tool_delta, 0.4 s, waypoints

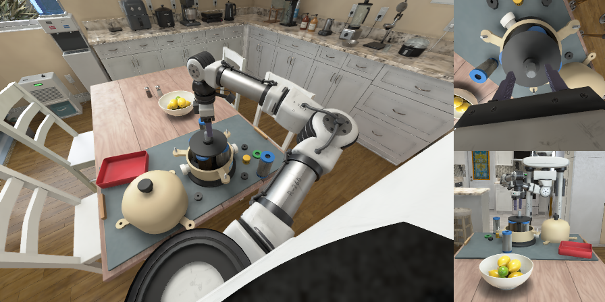R -69 390 462, 1 100 1, 11 0 -99, 62. Base. Head -27 49. Camera 653, 0 75 66, 100 0 0

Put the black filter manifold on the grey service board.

R489501534500499500500 B500500500 E500500
